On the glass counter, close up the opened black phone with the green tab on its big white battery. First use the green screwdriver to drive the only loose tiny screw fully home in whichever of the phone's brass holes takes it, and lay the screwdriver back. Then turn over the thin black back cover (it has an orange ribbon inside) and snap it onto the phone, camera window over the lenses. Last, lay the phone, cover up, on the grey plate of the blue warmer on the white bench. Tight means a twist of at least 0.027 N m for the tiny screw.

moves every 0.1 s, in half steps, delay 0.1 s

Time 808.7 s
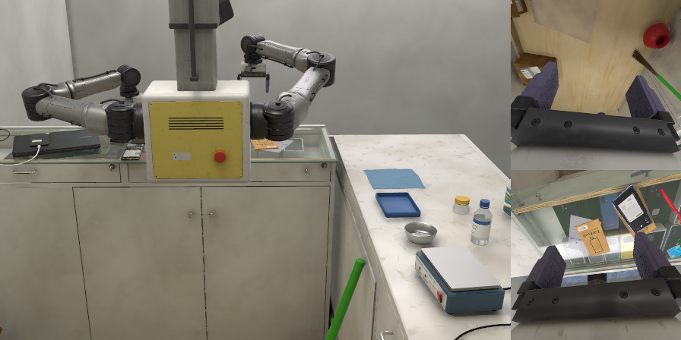C522 R500651839500600500400500501094e558617784 L387672800500600500600500499094e321637753

hold
B501500503
B503500512
B506500524
B509500536
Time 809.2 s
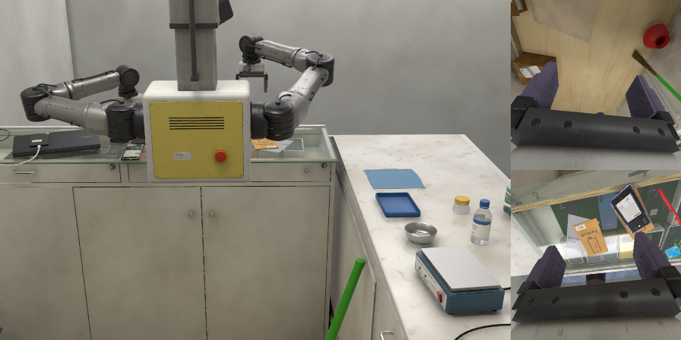C522 R495651841500600500400500498094e555617788 L384672798500600500600500502094e319637750

B512500547
B514499557
B516498566
B518497572
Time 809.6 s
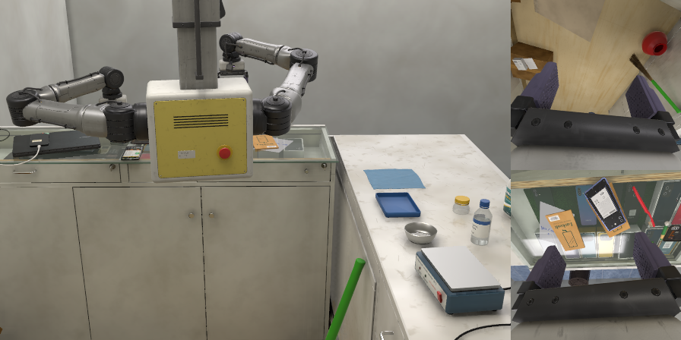C522 R475651850500600500401500485094e544617802 L370672792500600500599500516094e314637738

B520496577
B520495580
B520494582
B520493582
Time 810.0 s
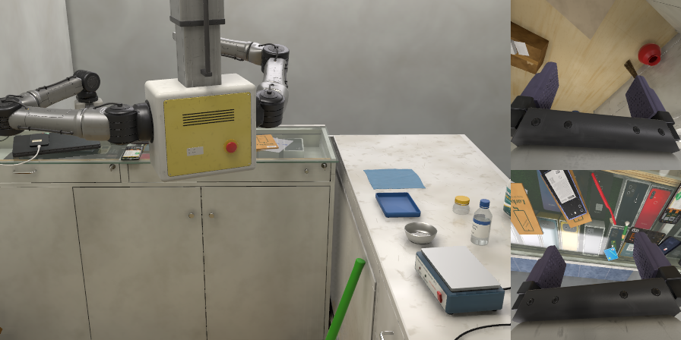C522 R436650858500600500408500460094e512617831 L349672776500600500592500540094e308637707

B519492579
B517491574
B514491567
B512492559
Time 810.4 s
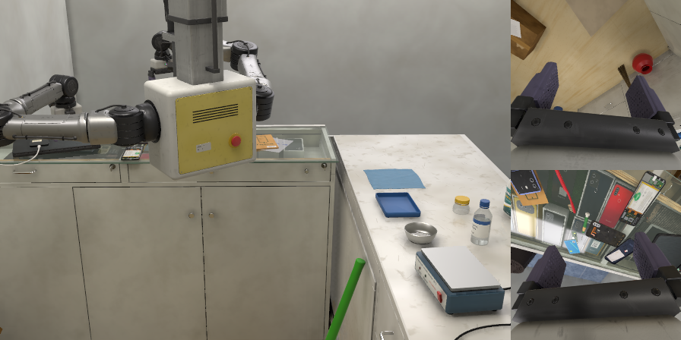C522 R404650858500600500419500441094e484617848 L337672759500600500581500559094e312637682

B510493550
B508494540
B505496528
B503498516
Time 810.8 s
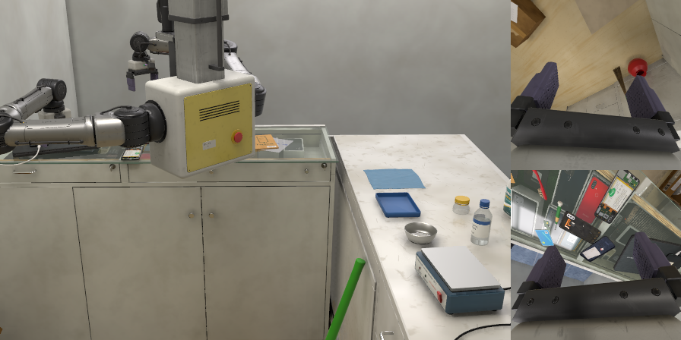C522 R387650854500600500427500432094e468617854 L333672748500600500573500568094e317637669

hold
hold
hold
hold
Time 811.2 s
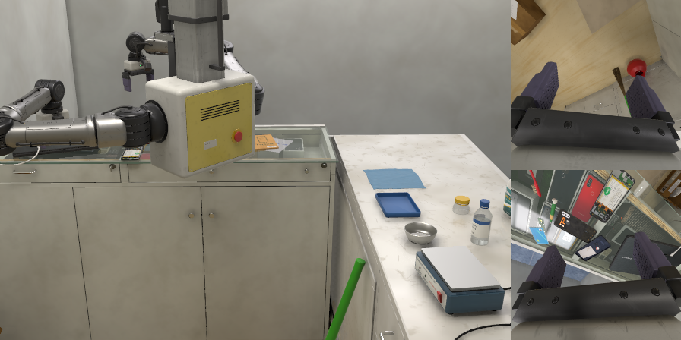C522 R386651854500600500427500431094e467617855 L332672747500600500573500569094e317637668

hold
hold
R500506500e500506500 L500506500e500506500
R500518500e500518500 L500518500e500518500
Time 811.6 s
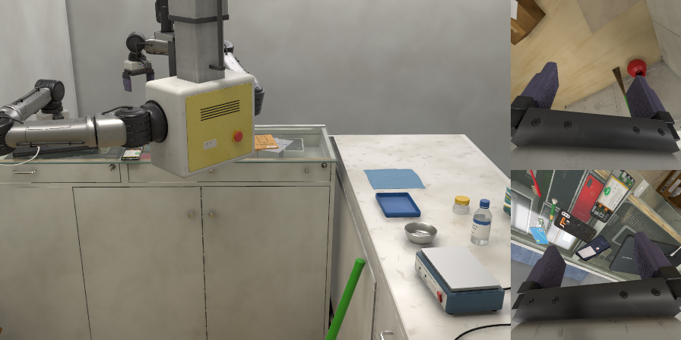C522 R386651854500600500427500431094e467617855 L332672747500600500573500569094e317637668

R500532500e500532500 L500532500e500532500
R500544500e500542500 L500544500e500542500
R500554500e501550502 L500554500e501548498
R500548500e501544502 L500548500e501544498
